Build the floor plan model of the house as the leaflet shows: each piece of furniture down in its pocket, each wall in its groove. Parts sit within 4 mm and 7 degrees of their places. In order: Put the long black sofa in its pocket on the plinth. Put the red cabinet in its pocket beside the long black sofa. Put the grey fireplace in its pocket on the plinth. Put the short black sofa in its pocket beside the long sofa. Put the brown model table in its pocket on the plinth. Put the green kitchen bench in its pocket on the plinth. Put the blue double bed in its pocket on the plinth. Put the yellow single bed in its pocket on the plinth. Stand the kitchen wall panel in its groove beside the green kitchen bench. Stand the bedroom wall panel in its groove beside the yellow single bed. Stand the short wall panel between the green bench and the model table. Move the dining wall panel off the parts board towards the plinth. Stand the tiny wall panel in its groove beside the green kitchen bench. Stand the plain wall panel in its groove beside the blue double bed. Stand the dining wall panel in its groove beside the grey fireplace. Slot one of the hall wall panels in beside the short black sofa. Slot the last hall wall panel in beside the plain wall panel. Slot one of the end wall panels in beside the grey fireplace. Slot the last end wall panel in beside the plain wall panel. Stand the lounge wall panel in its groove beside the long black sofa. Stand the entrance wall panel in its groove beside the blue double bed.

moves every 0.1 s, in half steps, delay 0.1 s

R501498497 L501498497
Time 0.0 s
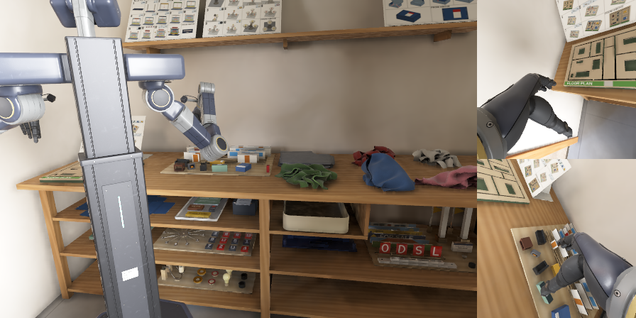C514 R446557623500600500450500587096t515488623i521606624m504606625r487607622l472604602e473563552 L279550571500600500550500413096t515512623i521394624m504394625r487393622l472396602e267541488

hold
Li501500500r500511501l500502501
L499500498i502500500m501500500r500542494l502524507
Li502500500m502500500r502564467l506554496
Lr503551448l507561468
Lr502524456l504538454
Lr501504479l502511463
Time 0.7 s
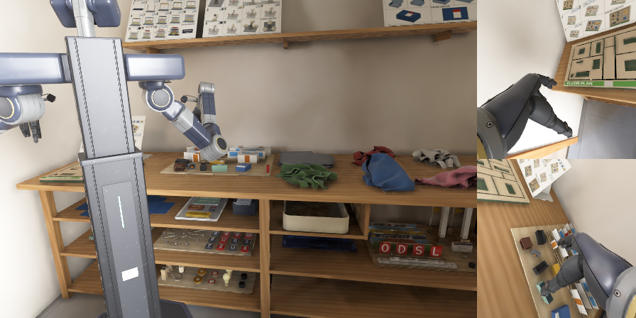C514 R446557623500600500450500587096t515488623i521606624m504606625r487607622l472604602e473563552 L279550571500600500550500413096t515512623i523394624m506394625r489457591l477450598e267541488

Ll500500484
Lt500499500i501502501m500501500r500499495l501500494
L501498497500504500500t500495501i501506501m500505500
L501498497500510500500i500506501
L498498501500518500500t500495501m500505500
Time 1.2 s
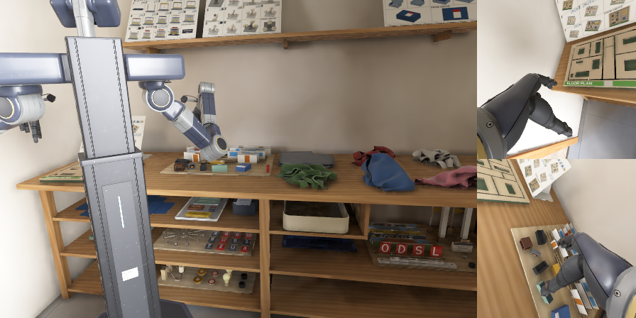C514 R446557623500600500450500587096t515488623i521606624m504606625r487607622l472604602e473563552 L279550571500600500549500413096t515511623i524397625m506395625r490460567l479461560e267541487

L498496505500526500500t500494501m500501500
L496496509502534499500t500499500m500502500
L494498514502536499500
L495500512500536500500
L499500507501538502500
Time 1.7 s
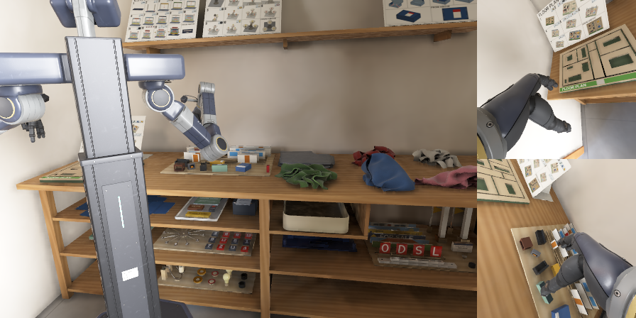C514 R446557623500600500450500587096t515488623i521606624m504606625r487607622l472604602e473563552 L278549574501600500525500403089t515505624i523401625m506400625r490460566l479461559e267542486

L499500503501538502500e498496496
L498502501500538500500
L498506501502538499500
L499508503502538499500
L499508503500536500500
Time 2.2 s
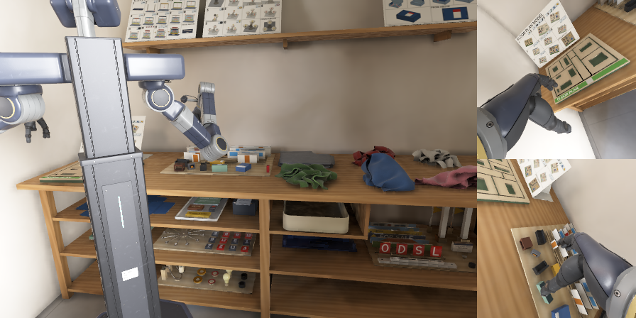C514 R446557623500600500450500587096t515488623i521606624m504606625r487607622l472604602e473563552 L278550576500600500488500401090t515506624i523401625m506401625r490460566l479461559e267541486

L499508503500536500500
L498510501500538500500
L500510500500538500500
L500512500500538500500e497490515
L500516500500538500500e497490515
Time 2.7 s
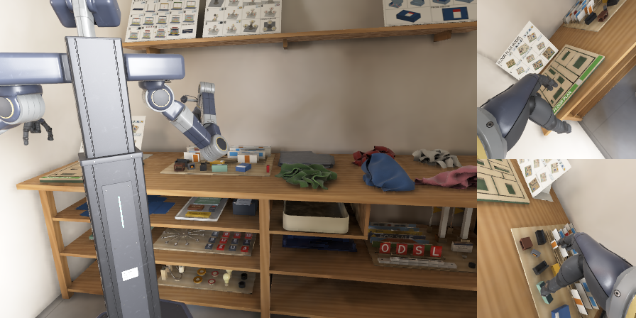C514 R446557623500600500450500587096t515488623i521606624m504606625r487607622l472604602e473563552 L278553577500600500453500412090t515506624i523401625m506401625r490460566l479461559e267541489

L498516501500536500500
L500516500500536500500
L500518500500538500500
L500520500501538502500
L499522498501536502500
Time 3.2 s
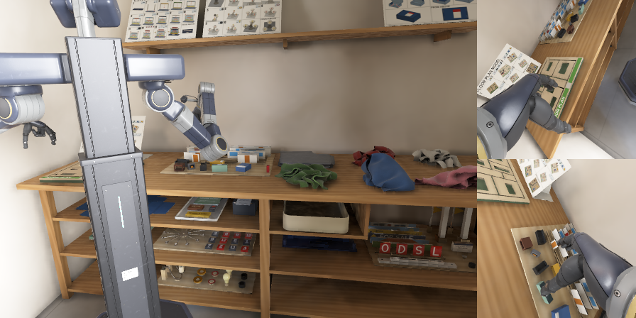C514 R446557623500600500450500587096t515488623i521606624m504606625r487607622l472604602e473563553 L277558577500600500424500434090t515506624i523401625m506401625r490460566l479461559e267539495

L501524497500536500500
L501538497500532500500
L499558498500522500500e508510511
L499578498500512500500e512522501
L499590498e514532497
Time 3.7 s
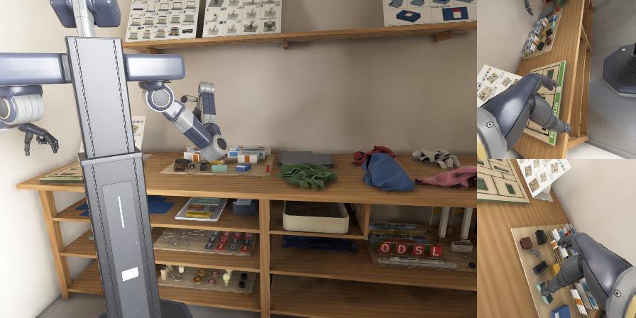C514 R446557623500600500450500587096t515488623i521606624m504606625r487607622l472604602e473563552 L277568577500600500408500460090t515506624i523401625m506401625r490460566l479461559e269539500

L501580497
L501554497500500500500
L501528497
L501510497
hold
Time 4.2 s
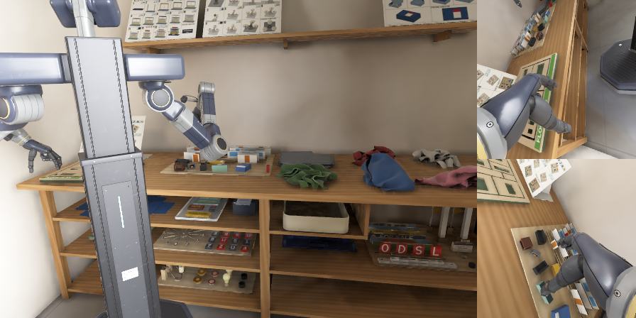C514 R446557623500600500450500587096t515488623i521606624m504606625r487607622l472604602e473563552 L277587577500600500407500463090t515506624i523401625m506401625r490460566l479461559e272546499

hold
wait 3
L501496497
hold
hold
hold
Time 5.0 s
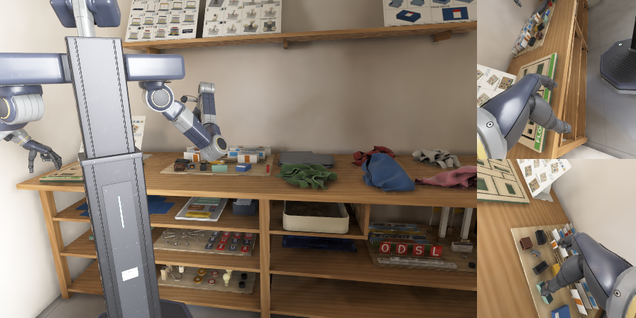C514 R446557623500600500450500587096t515488623i521606624m504606625r487607622l472604602e473563552 L277586577500600500407500462090t515506624i523401625m506401625r490460566l479461559e272546499

B501498497
B502492488
B504485475
B505478463
B507471453
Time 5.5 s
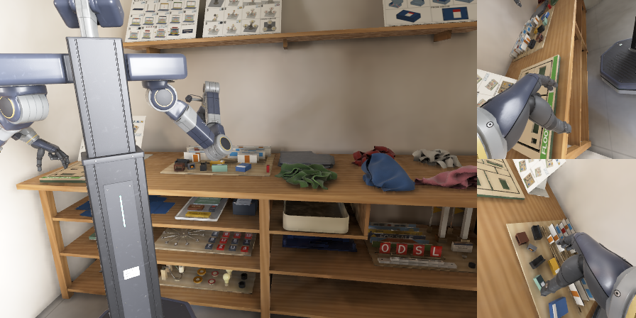C514 R459557622500600500456500590096t515488623i521606624m504606625r487607622l472604602e482563551 L288586589501600500405501469090t515506624i523401625m506401625r490460566l479461559e278546512

B508465444
B509461437
B509458431
B509456427
B509454426
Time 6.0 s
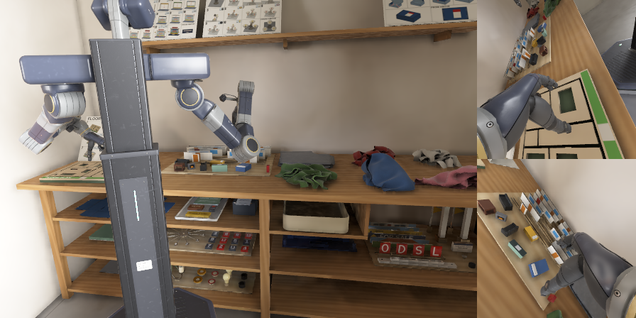C514 R509557615500600500480500598096t515488623i521606624m504606625r487607622l472604602e512563540 L334586626500600500400500494090t515506624i523401625m506401625r490460566l479461559e305546553

R501500497 B510455426
B510457429
B509459434
L496500497 B508463441
B507469449
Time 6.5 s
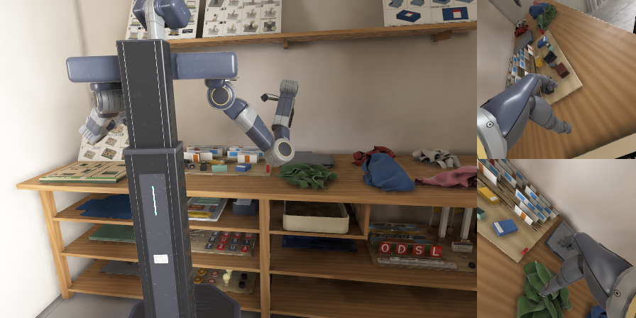C514 R557557595500600500506500600096t515488623i521606624m504606625r487607622l472604602e540563521 L391586650500600500402500520090t515506624i523401625m506401625r490460566l479461559e343546588

B506475458
B504482469
B503489482
B501496493
hold
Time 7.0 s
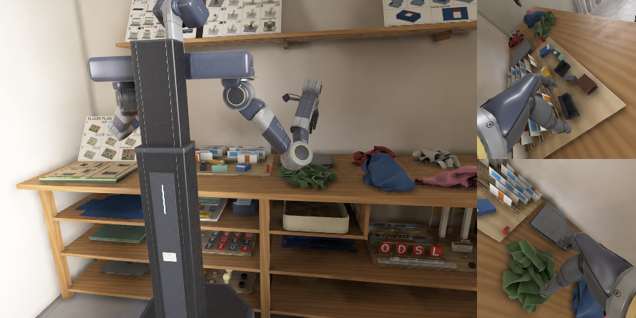C514 R574557583500600500517500599096t515488623i521606624m504606625r487607622l472604602e549563512 L414586655500600500405500530090t515506624i523401625m506401625r490460566l479461559e360546598

hold
hold
hold
hold
hold
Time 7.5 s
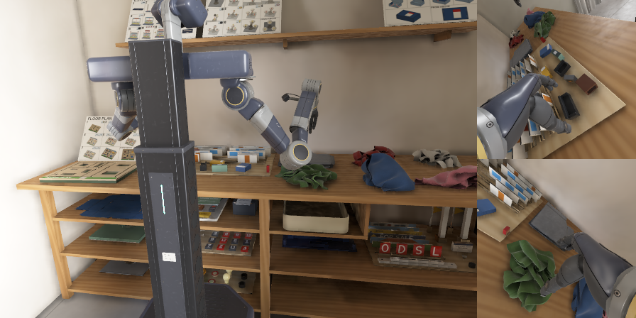C514 R573557583500600500517500599096t515488623i521606624m504606625r487607622l472604602e549563512 L414586655500600500405500530090t515506624i523401625m506401625r490460566l479461559e360546598

hold
L499500498
L513502502500502500500
L524508503502504499500
L519522501502504499500
